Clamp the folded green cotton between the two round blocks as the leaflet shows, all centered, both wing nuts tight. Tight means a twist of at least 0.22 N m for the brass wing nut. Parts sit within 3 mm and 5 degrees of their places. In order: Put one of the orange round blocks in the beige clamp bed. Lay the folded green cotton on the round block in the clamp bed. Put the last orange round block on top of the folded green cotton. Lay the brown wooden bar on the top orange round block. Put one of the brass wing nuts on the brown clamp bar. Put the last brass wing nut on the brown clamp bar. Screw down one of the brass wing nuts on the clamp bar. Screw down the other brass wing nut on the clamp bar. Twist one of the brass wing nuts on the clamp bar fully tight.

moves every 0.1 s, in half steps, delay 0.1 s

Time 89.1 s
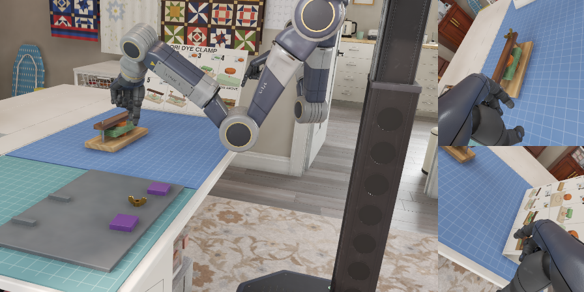C519 R540565624500600500404500528072t515488623i515605624m506543575r491541566l479539560e580575577 L448572505500600500538500408018t515476624i515429626m506457574r490459566l478461559e517567477

L522524402500520500500
L522524402500520500500
L524524403500520498500
L524524405498518500500e497496456
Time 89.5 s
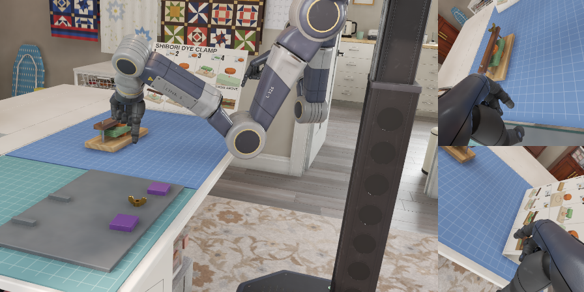C519 R540565624500600500404500528072t515488623i515605624m506543575r491541566l479539560e580575577 L453577483500600501524501403018t515476624i515429626m506457574r490459566l478461559e518568470

L521524406498516500500e506496430
L521524406498514500500e512492411
L524524405500514498500e519488410
L523526407500512498500e518486422
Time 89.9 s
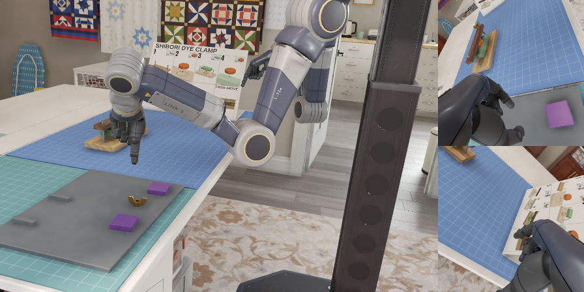C519 R540565624500600500404500528072t515488623i515605624m506543575r491541566l479539560e580575576 L458582462500600500512500401018t515476624i515429626m506457574r490459566l478461559e522567453

L522532415500506500500e517490448
L518538432500502500500e514496472
L510542461
L505538485
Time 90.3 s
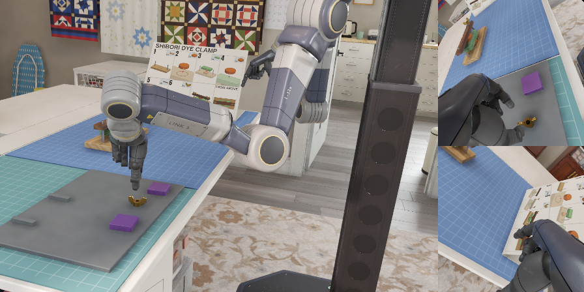C519 R540565624500600500404500528072t515488623i515605624m506543575r491540566l479539560e580575577 L461589448500600501509501400018t515476624i515429626m506457574r490459566l478461559e525566446

L503522496
hold
hold
hold
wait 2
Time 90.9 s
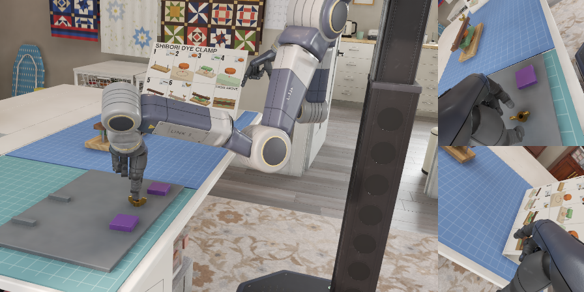C519 R540565624500600500404500528072t515488623i515605624m506543575r491541566l479539560e580575577 L461593447500600500509500400018t515476624i515429626m506457574r490459566l478461559e526566446

L499512506t500498500i500502500
L498524512498502502500t500496500i500505499m500500499r500500499l501500500
L500532510t500499500i500502500m501500500r500501500
L501530504500500500500t500497499i500504499
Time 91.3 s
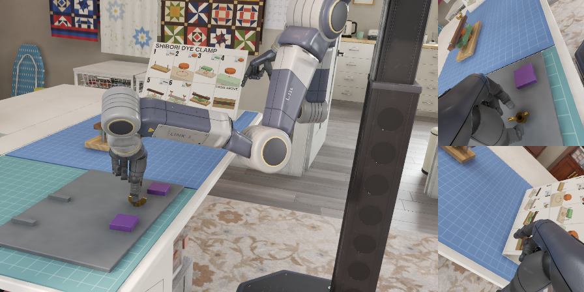C519 R540565624500600500404500528072t515488623i515605624m506543575r491541566l479539560e580575577 L461597449500600499508499400014t515474624i515432625m506457574r490460566l479461559e527567447

L502518500t500501500i500499500m500500501
hold
Lr500499500
hold
hold
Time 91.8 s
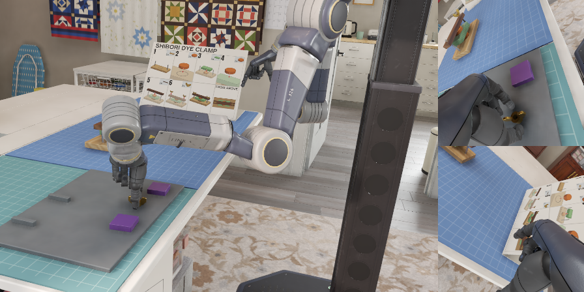C519 R540565624500600500404500528072t515488623i515605624m506543575r491540566l479539560e580575577 L461599449500600500509500400015t515474624i515432625m506457575r490460566l479461559e528567448

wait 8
Rt500505502i500489502 Lt500496500i499504500
Rt500512502i500483502
Ri500485501 Lt500496500i500504500
Rt500512500i500489500 Lt500497500i500505500
Rt500509500i500489500 Lt500497500
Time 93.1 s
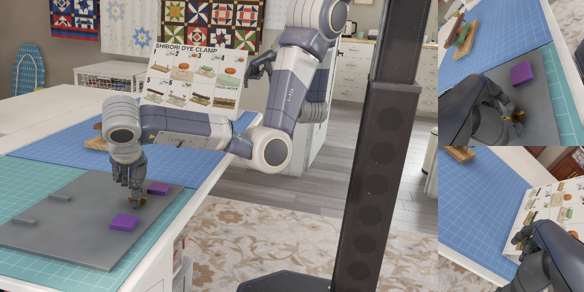C519 R540565624500600500404500528052t515499625i515588626m506543575r491541566l479539560e580575577 L461599449500600500509500400009t515470624i515436625m506457574r490460566l479461559e528567448

Rt500509499i500489500 Lt500497500i501505500
Rt500510500i500490500 Lt500497500i501505500
Rt500510500i500495500 Lt500499500i500502500
Rt500510500i500497500 Lt501494498i501507497m500500498r500500498l500500499
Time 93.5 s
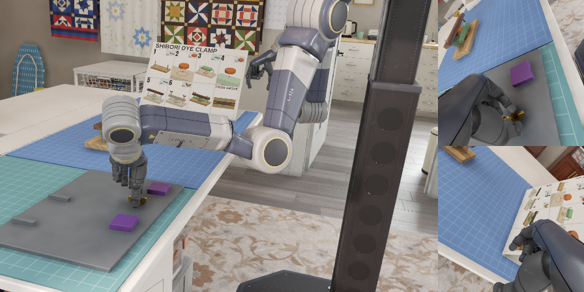C519 R540565624500600500404500528036t515510624i515577626m506543574r491541566l479539560e580575577 L461599449500600500509500400006t515469624i516439626m506457575r490460566l479461559e528567448

Rt500501499i500495499m500500499l500500499 Lt501488496i502512495m500500497r500500497l500500497
Rt500499500i500499500m500501500 Lt501486495i502512495m500500497
Rt500499500i500499500m500501500 Lm500500497r500500497l501500497
Rt500507499i500495499m500500499r500500499 Lm500500497r500500497
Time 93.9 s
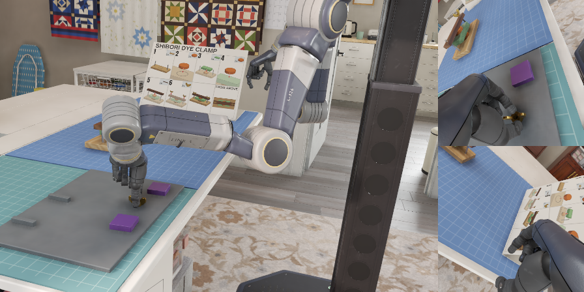C519 R540565624500600500404500528028t515515624i515573625m506544574r491540566l479539559e580575577 L461599449500600500509500400004t515468624i516441625m506456572r490460563l479461557e528567448

Rt500505500i500501500m500499500r499500500 Lt502487496i502512496m500500497l501499498
R496502497t500505500i500497500 L502496500m500500497r500500497l500500498
R481504492500496500500t500500501i500503501m500500501l500500501 L502480500
R462504486500492500500i500502500 L499460504m500500497r499500497l500500498
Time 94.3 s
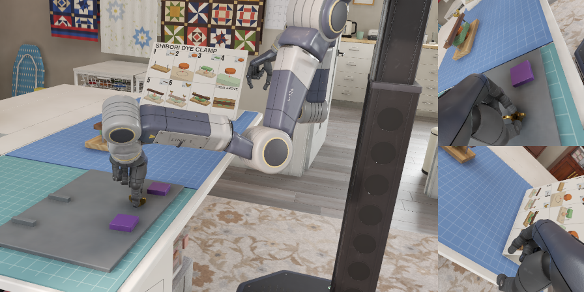C519 R539565624500600500404500527021t515521624i515571625m506543574r490540566l479539559e580575577 L461598449500600500508500400004t515467624i516441625m506456568r491460560l479460554e527567447

R439504477500486500500 L492442517
R423504470500480500500 L484436538500498500500m500500497r500499498e477486485
R411504467500476502500 L470450565500496500500t503487496m500500497l500499499e476486489
R403506466500474502500 L462468584500494500500
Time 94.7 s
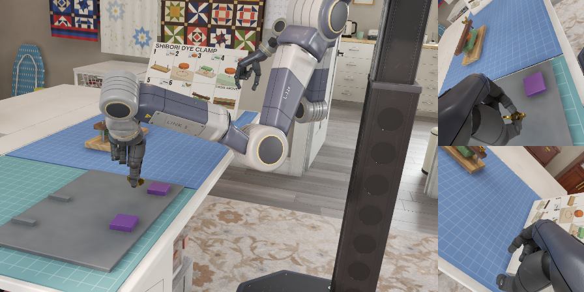C519 R524566618501600500401501515023t515520625i515573625m506543574r490540566l478539560e578575582 L458585455500600499510499400004t515467624i516441625m507456565r490459557l479460552e523565446

R401506463500470502500 L458476593502492500500m500499499r499499499l500499499
R401504463500468502500 L456482593502490500500
R401504463500466502500 L456484593502490500500
R401504463500466502500 L458482593502492502500r500498499l500499500
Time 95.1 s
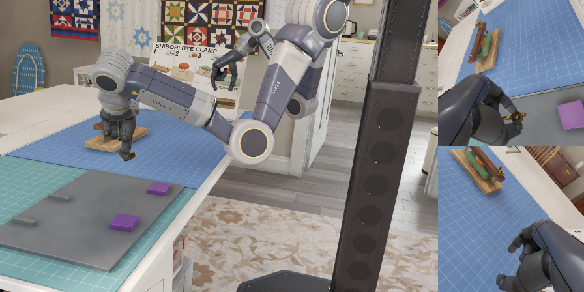C519 R501566610501600500400501492023t515520625i515573625m506543574r490540566l478539560e570572593 L448580476500600499516499401004t516467624i516441625m507455563r490458556l478459551e516563450

R401504463500466502500 L458482593500492502500
R401502463499464504500 L456482593500490502500
R401502463499464504500 L456484593502490500500
R403504464500466502500 L458486593502492500500
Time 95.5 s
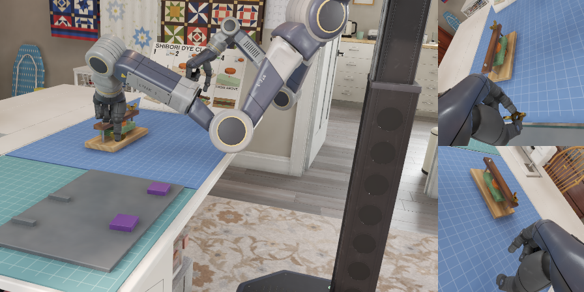C519 R479567602501600500406501465023t515520625i515573625m506543574r490540566l478539560e557565602 L438576497500600499522499403004t516467624i516441625m507455563r490457556l478458551e506559457

R403504464500466502500 L458488593502492502500
R401502463499468504500 L456490593502492502500
R401502463499470504500 L456494593500492502500
R403504466499472504500 L456500593500494502500
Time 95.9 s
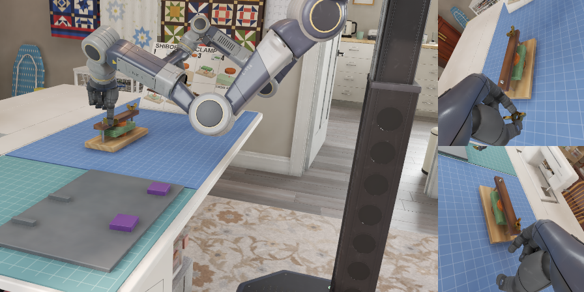C519 R457568594501600500418501443023t515520625i515573625m506543574r490540566l478539560e540554606 L428573518500600500528500404004t516467624i516441625m507455563r490457556l478458551e497552466

R407508466499476504500 L459508588502496502500
R422514472500480502500 L466514577
R451524482500486502500 L474518556
R477528491499492504500 L484518536
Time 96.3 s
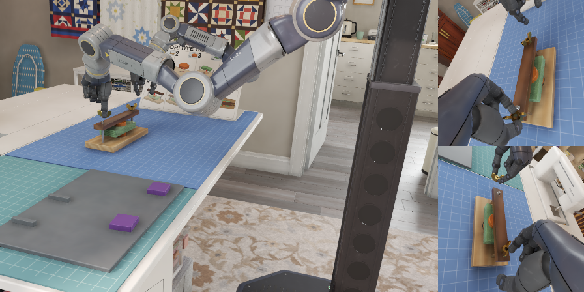C519 R438570587501600500429501429023t515520625i515573625m506543574r490540566l478539560e526543603 L420575537500600500531500405004t516467624i516441625m507455563r490457556l478458551e490544476

R494518499499496504500 L495510515
R502506500
hold
hold
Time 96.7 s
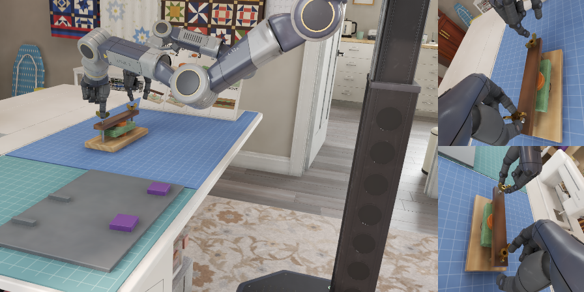C519 R436574587500600500431500427023t515520625i515573625m506543574r490540566l478539560e526543602 L418577540500600500531500405004t516467624i516441625m507455563r490457556l478458551e490543478

L500502498500498500500
hold
hold
hold
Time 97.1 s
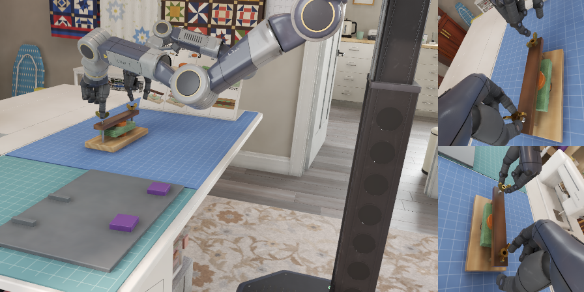C519 R436574587500600500431500427023t515520625i515573625m506543574r490540566l478539560e526543602 L418577540500600500532500405004t516467624i516441625m507455563r490457556l478458551e490543478

L502506498500502500500
L500512500
R502502498 L500510500
L502506500
L502506498
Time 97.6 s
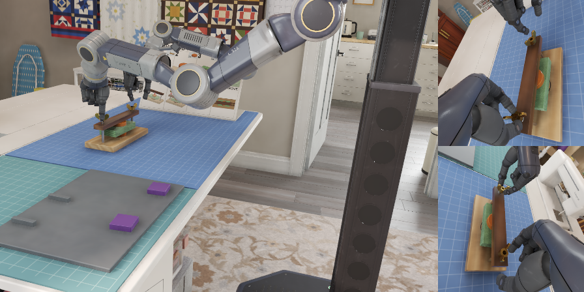C519 R436574587500600500431500427023t515520625i515573625m506543574r490540566l478539560e526543602 L418579540500600500531500405004t516467624i516441625m507455563r490457556l478458551e490543478

L502506498
L502506498
L502506500
hold
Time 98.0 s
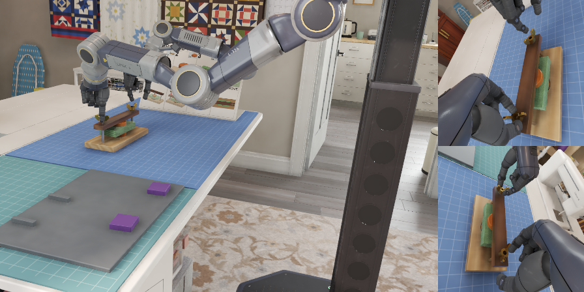C519 R436574586500600500431500427023t515520625i515573625m506543574r490540566l478539560e526543602 L418580540500600500531500405004t516467624i516441625m507455563r490457556l478458551e490544478

hold
R502504500 Lt501490497i501509497
R502508500 Lt500497499i500503499
R502510498 Lt500501500i500499500
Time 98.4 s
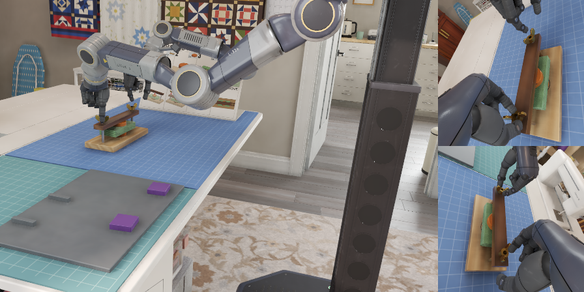C519 R436575587500600500431500427023t515520625i515573625m506543574r490540566l478539560e526543602 L418580540500600500531500405005t516468624i516441625m507455563r490457556l478458551e490543478

R502510498 Lt500502500i500498500
R502510498 L502502498t500503500i500497500
R502510500 Lt500504500i500496500
R502514500502500500500 Lt500509500i500490500m500502503r500502504l501502503
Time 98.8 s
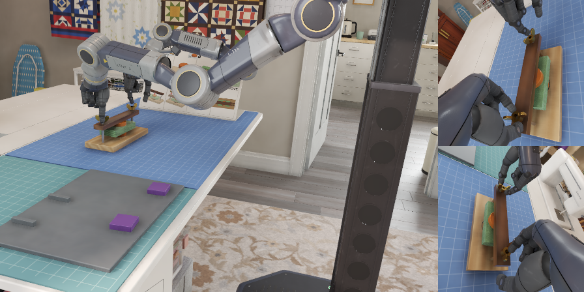C519 R436576587500600500431500427023t515520625i515573625m506543574r490540566l478539560e526544602 L418580540500600500531500405010t515471624i516437625m507455563r490457556l478458551e490544478

R502520498 Li500490500m500503505r500501503l500501503
R502526498 Li499493500m500502507r500502506l501502505
R502528500 Lm500500506l500501503
R504530501 Lt500501501m500499505r500500504
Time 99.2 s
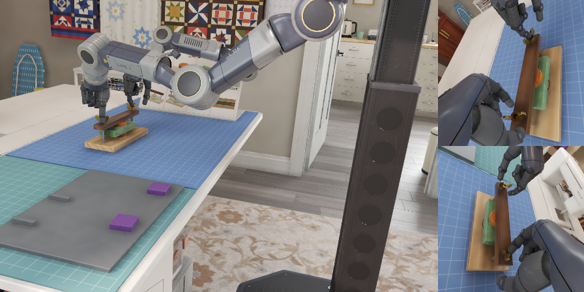C519 R436579586498600500431498427022t515520625i515571624m506543574r490540566l478539560e527545601 L418580539500600500531500405021t515479624i515428625m507458570r490459562l478460556e490544478

Lm500499504r500500502l500500502
R505528503i500503502 Lr500500502
Ri499504502 Lr500500502
Ri499505502 Lr500500502l501500502
Ri499506502
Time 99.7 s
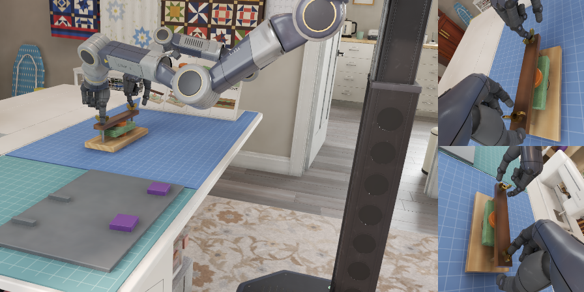C519 R436579586497600499431497427022t515520625i515570625m506543574r490540566l478539560e527545601 L418580540500600500531500405022t515480625i515427625m507457574r490459565l479461559e490543479

Ri500507502 Lr500501501
L498502502
Ri500508501
Ri499508501
Ri499509501
hold
Ri499510501 L502502500
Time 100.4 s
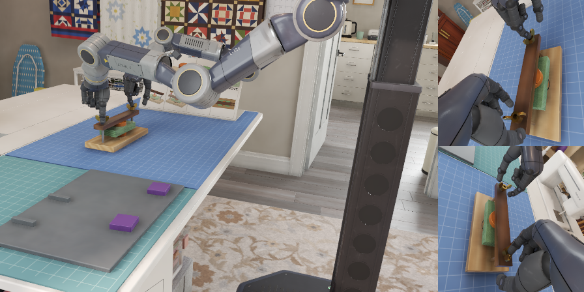C519 R436579586497600499431497427022t515520625i515571625m506543574r490540566l478539560e527545601 L418580540500600500531500405022t515480625i515427625m507457574r490460566l479461559e490543479

L505500497498500498500
L511500494
Ri499510502 L517498495
Ri499511502 L525502489
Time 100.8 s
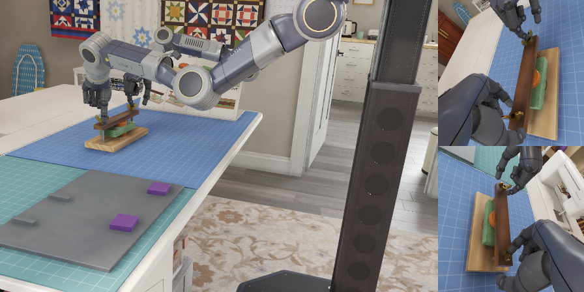C519 R436579586497600499431497427022t515520625i515571625m506543574r490540566l478539560e527545601 L420579539500600500531500405022t515480625i515427625m507457574r490460566l479461559e490544478

L528502475500498500500
R504530503504500493500 L523504466
Ri499512501 L510504461500498500500
L492504462
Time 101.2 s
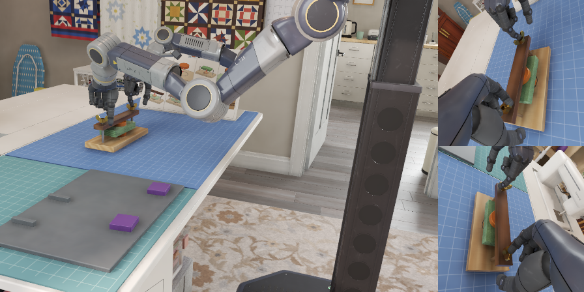C519 R436578586497600499432497427023t515520625i515572625m506543574r490540566l478539560e527545601 L426579532500600500532500405024t515480625i515424625m507457574r490460566l479461559e496551472

L476504468500498498500
Ri499512501 L465504481500496498500i500504500
L458504495
L460504514
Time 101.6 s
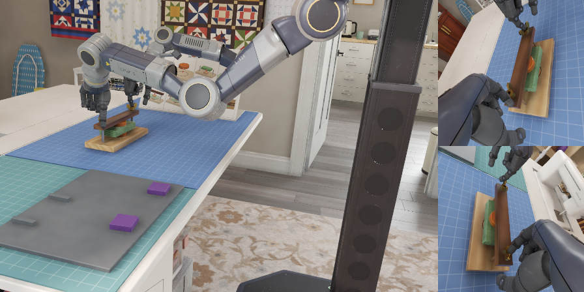C519 R436578586497600499432497427023t515520625i515572625m506543574r490540566l478539560e527545601 L419579528501600500533500406022t515480625i516429625m507457574r490460566l479461559e492547472

L471504531500498500500
Ri499513501 L488504540500496500500
L506504542i499496501
L521504535498498502500
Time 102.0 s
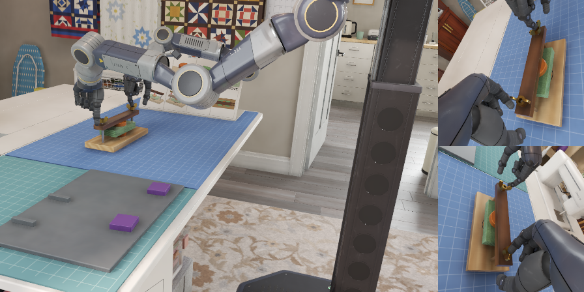C519 R436578586497600499432498427023t515520625i515572625m506543574r490540566l478539560e527545601 L416579535501600500535500406021t515480625i515430625m507457574r490460566l479461559e490543477

L534504523498498502500i500495501
Ri499514501 L540504506500498500500
Ri498514501 L539506488500498498500i501498500
Ri498514501 L530506474500498498500
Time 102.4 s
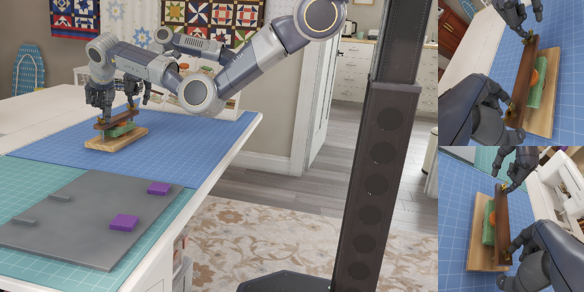C519 R436578586497600499432497427023t515520625i515572625m506543574r490540566l478539560e527545601 L424579537500600500537500407025t515480625i514423626m507457574r490460566l479461559e495550475

Ri498514501 L514504462500498500500i501503499
Ri498514501 L496504460i501505499
L479504465500498498500i501507499
R502530500 L466504477i500507499
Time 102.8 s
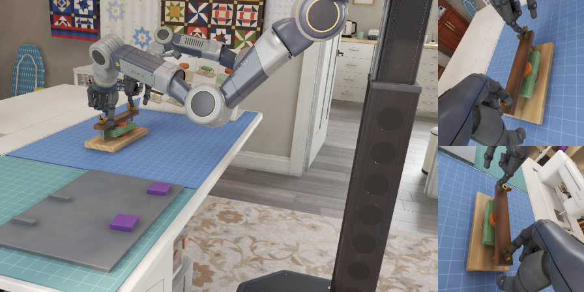C519 R436578586497600499432497427023t515520625i515573625m506543574r490540566l478539560e527545601 L425580530500600500538500407025t515480625i516423626m507457574r490460566l479461559e497553472

Ri499514501 L457504491500496500500
L459504510i499503500
Ri499515501 L468504528i499500500
L484504538500498500500i499497501
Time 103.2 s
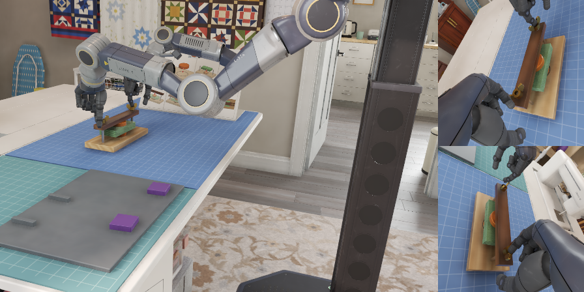C519 R436578586497600499432498427023t515520625i515573625m506543574r490540566l478539560e527545601 L417580531501600500540500408020t515480625i516432624m507457574r490460566l479461559e492546475

L502504541500496500500
L517506536i499494501
L531506527500498500500i499494501
L539506510498498500500i499495500
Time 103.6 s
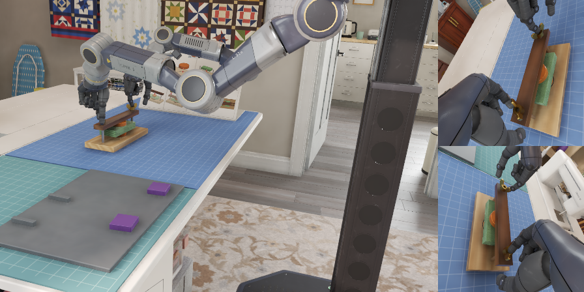C519 R436578586497600499432498427023t515520625i515572625m506543574r490540566l478539560e527545601 L419580538500600500542500409022t515479625i514428626m507457574r490460566l479461559e493547477

L540504492498498500500i500497500
Ri499516501 L532504476500498500500
L519504465500498498500i501503500
Ri498516501 L500504461500498498500i502505500
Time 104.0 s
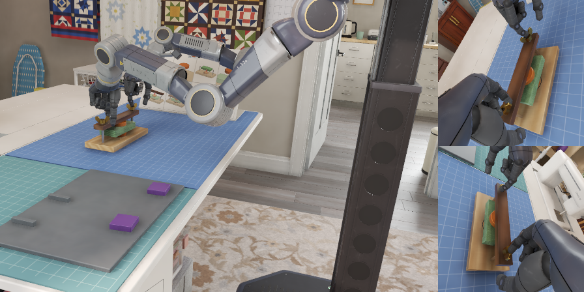C519 R436578587497600499432497427023t515520625i515573625m506543574r490540566l478539560e527545601 L426580534500600500544500410026t515479625i514421626m507457574r490460566l479461559e498554473

L481506463i502507500e491492482
L469506473500498500500i501508499e482482488
L458504487500496500500i500507499
Ri499515500 L458504506i499504499
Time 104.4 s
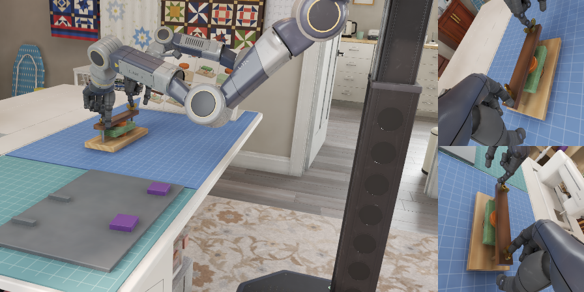C519 R436578587497600499432497427024t515520625i515573626m506543574r490540566l478539560e527545602 L422580529500600500544500410022t515480625i516428625m507457574r490460566l479461559e497552471

L465504523500498500500
L479504534500496500500i499497500
L496504540i499495501
L515504538i499493501
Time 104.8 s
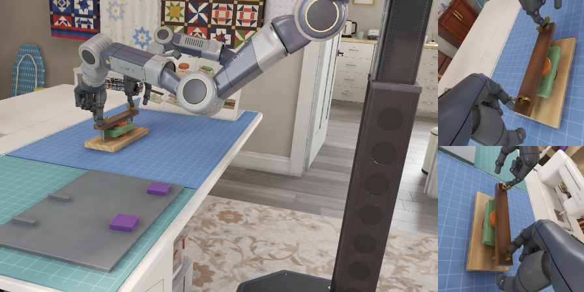C519 R436579586497600499432498427023t515520625i515573625m506543574r490540566l478539560e527545601 L417580534501600500547500412020t515479625i516432624m507457574r490460566l479461559e492547476

L528504530500498500500i499493501
Ri499517501 L538506516500498500500i499494501
L542504496500498500500
Ri498517501 L535504479498498500500
